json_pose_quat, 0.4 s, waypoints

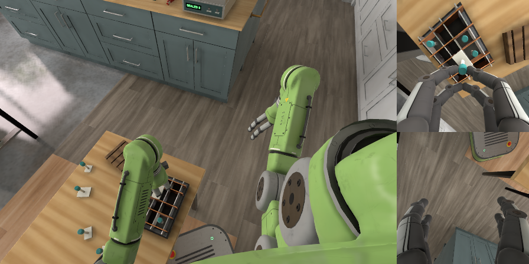R 384 -414 973, 0 0 -100, 19 98 0, 126, tips 18 -74 147, 18 74 147, -18 74 147, -18 -74 147. L 344 40 907, 0 1 -100, 97 23 0, 12, tips 18 13 146, 18 -15 146, -18 -6 143, -18 5 143. Base. Camera 98 -24 1593, 51 -17 -84, -32 -95 0
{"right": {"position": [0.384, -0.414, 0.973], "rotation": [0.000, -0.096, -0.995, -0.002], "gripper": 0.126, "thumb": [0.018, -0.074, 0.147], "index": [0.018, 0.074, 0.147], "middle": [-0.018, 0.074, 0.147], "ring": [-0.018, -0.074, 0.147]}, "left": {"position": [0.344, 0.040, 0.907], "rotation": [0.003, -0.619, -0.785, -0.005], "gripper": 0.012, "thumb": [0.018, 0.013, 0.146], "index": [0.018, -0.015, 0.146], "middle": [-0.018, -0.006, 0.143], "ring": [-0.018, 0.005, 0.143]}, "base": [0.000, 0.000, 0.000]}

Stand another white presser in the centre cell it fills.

{"left": {"position": [0.343, 0.028, 0.900], "rotation": [0.000, -0.615, -0.788, -0.001], "gripper": 0.000, "thumb": [0.018, -0.003, 0.139], "index": [0.020, 0.009, 0.135], "middle": [-0.018, 0.008, 0.136], "ring": [-0.018, -0.009, 0.135]}, "base": [0.000, 0.000, -0.001]}
